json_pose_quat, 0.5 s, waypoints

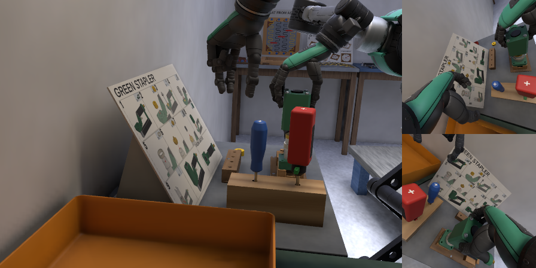R 471 55 1009, 0 -1 -100, 95 -30 0, 52, tips 15 13 125, 21 79 125, 4 80 125, -12 80 121, -28 74 109. L 643 211 1068, 3 10 -99, -31 95 8, 66, tips 15 -8 124, 24 -89 126, 6 -90 125, -10 -40 67, -21 -39 60. Base. Camera 805 917 1186, -13 -95 -27, -99 13 2
{"right": {"position": [0.471, 0.055, 1.009], "rotation": [0.004, 0.805, 0.593, -0.002], "gripper": 0.052, "thumb": [0.015, 0.013, 0.125], "index": [0.021, 0.079, 0.125], "middle": [0.004, 0.080, 0.125], "ring": [-0.012, 0.080, 0.121], "little": [-0.028, 0.074, 0.109]}, "left": {"position": [0.643, 0.211, 1.068], "rotation": [0.024, -0.158, 0.986, 0.045], "gripper": 0.066, "thumb": [0.015, -0.008, 0.124], "index": [0.024, -0.089, 0.126], "middle": [0.006, -0.090, 0.125], "ring": [-0.010, -0.040, 0.067], "little": [-0.021, -0.039, 0.060]}, "base": [0.000, 0.000, 0.000]}

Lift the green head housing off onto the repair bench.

{"right": {"position": [0.493, -0.018, 1.034], "rotation": [0.004, 0.834, 0.551, -0.001], "gripper": 0.037, "thumb": [0.016, 0.047, 0.117], "index": [0.021, 0.060, 0.122], "middle": [0.004, 0.069, 0.123], "ring": [-0.012, 0.076, 0.121]}, "left": {"position": [0.643, 0.210, 1.069], "rotation": [0.025, -0.158, 0.986, 0.045], "gripper": 0.045, "thumb": [0.015, -0.018, 0.124], "index": [0.024, -0.078, 0.126], "middle": [0.006, -0.077, 0.125], "ring": [-0.010, -0.041, 0.066]}}
